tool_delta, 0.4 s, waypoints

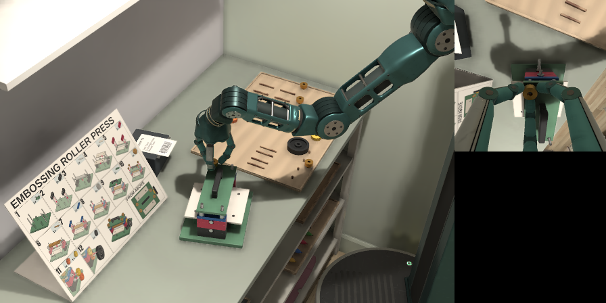R -26 1167 1330, 1 100 0, 77 -1 -64, 25, tips 0 -21 153, 19 11 152, -17 10 152. Base. Camera 1303, 1 65 76, 100 -1 0

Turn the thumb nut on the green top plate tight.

R501500500501499508480t500510496i487492495m513493494
